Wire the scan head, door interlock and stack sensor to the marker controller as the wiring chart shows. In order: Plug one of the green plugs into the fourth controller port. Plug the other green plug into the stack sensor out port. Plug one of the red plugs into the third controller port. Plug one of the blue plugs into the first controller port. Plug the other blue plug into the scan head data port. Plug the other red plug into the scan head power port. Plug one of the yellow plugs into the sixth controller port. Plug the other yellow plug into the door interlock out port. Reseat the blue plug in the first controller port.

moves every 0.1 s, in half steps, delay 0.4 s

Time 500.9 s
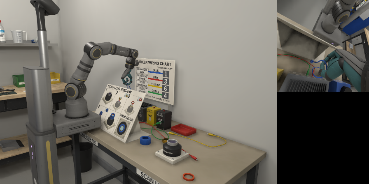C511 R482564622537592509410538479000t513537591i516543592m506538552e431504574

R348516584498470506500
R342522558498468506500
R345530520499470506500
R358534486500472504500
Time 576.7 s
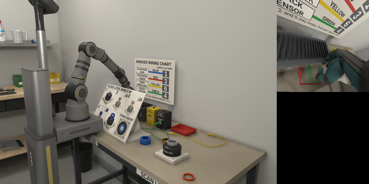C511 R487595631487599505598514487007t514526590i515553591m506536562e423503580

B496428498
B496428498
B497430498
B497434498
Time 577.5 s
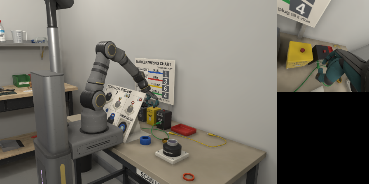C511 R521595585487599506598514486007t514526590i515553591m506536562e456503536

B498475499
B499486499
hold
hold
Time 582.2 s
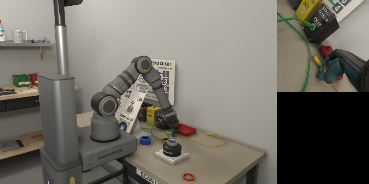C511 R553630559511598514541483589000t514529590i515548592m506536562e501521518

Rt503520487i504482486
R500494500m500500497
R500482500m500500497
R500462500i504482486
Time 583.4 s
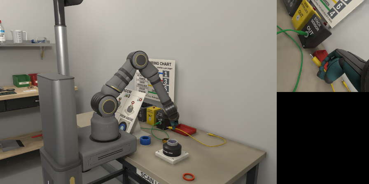C511 R553620558511598514541482589000t515532590i516544591m506536555e496514515

hold
R502492496497512501500
R501476492495534502500
R502458486492558503500
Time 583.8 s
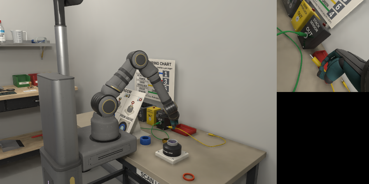C511 R553619559510598515541482589000t514532591i516544592m506537554e496514514

R503446477491574507500
R505440467489582510500
R509434460490584513500
R511426450489584515500
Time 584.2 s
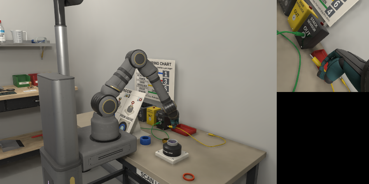C511 R553618558511599512550484585000t514532591i516544592m506537553e495513514

R515418441490584518500
R520408428491582520500
R525396417495578522500
R528382410497572518500
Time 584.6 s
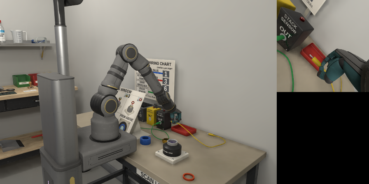C511 R554608553509600503581491557000t514532591i516544592m506537553e484506513

R528370405497568516500
R530362402497560512500
R528356401499556508500
R529352399499548506500
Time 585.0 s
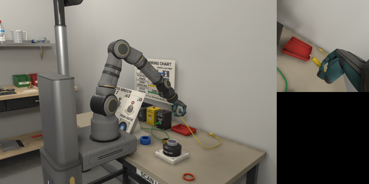C511 R557594542499600497598502518000t514532591i516544592m506537553e475502509

R528348401500544504500
R528348405500538504500
R526352411499532502500
R523366423499526502500
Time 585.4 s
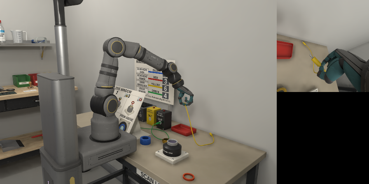C511 R561573527491600498599508486000t514532591i516544592m506537553e470499501

R520382434497520501500
R516404448497516501500
R512426462
R509450474500506500500
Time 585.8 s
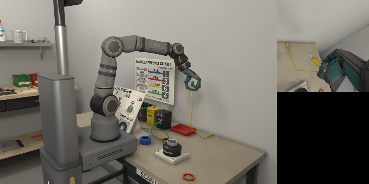C511 R564550512489599501593510466000t514532591i516544592m506537553e468498497

R505468483500504500500
R504482491
hold
hold
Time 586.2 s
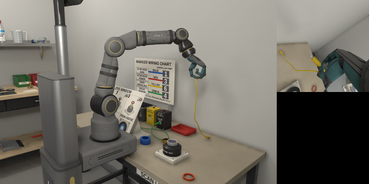C511 R567535504489599501590511458000t514532591i516544592m506537553e471499498

hold
hold
hold
hold
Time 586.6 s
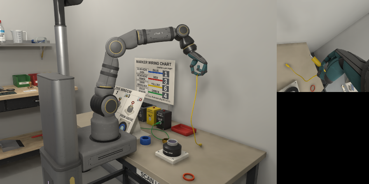C511 R567532503489599502590511457000t514532591i516544592m506537553e472499499

hold
R502500501
hold
hold
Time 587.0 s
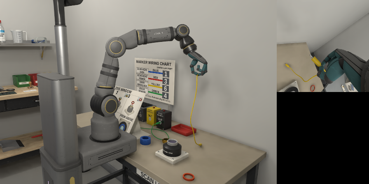C511 R567532503489599502590511457000t514532591i516544592m506537553e472499499

R487512516
R470524535
R445540561
R426552581
R410564598499498497500
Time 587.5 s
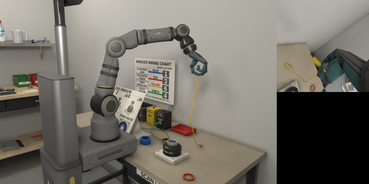C511 R567532503489599502590511457000t514532591i516544592m506537553e472499499

R398572609
R393578615
R390578618
R390580618
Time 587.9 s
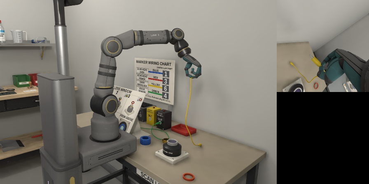C511 R561537510489599502590510457000t514532591i516544592m506537553e467498496

R390578618500500500500
R392580619
R394580620
R396580620
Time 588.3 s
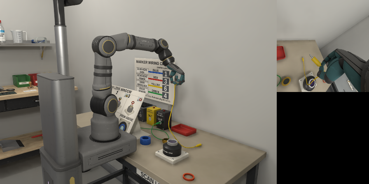C511 R547547525491600501590509458000t514532591i516544592m506537553e460498490

R397578621
R399578622
R405576624501502503500
R416570618503502503500
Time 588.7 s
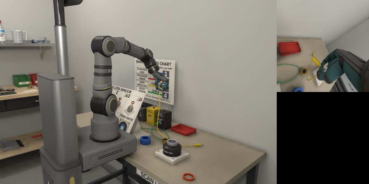C511 R529560544491600500590508458000t514532591i516544592m506537553e460498493

R431562609502504505500
R449550591504504506500
R465538572504504506500
R479526550
